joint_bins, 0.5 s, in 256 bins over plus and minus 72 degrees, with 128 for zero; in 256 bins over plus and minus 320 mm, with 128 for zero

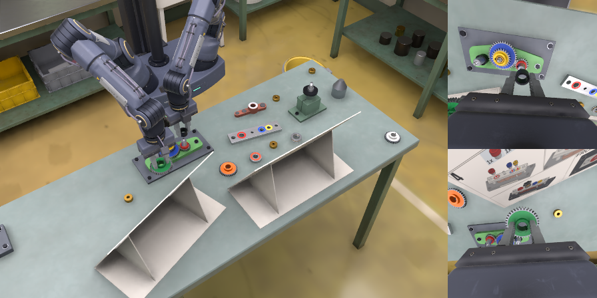R joints 20 35 23 93 -39 61 21, 496 -260 994, 0 0 -100, 0 -100 0, 31. L joints -42 54 3 90 -21 52 63, 389 -118 967, 0 0 -100, -6 100 0, 29. Torso joints 581. Base. Camera 1388 -551 2091, -56 34 -75, 54 84 -3

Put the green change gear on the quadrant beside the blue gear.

128 128 128 128 128 128 128 0 128 130 127 128 128 125 129 0 128 128 128 128
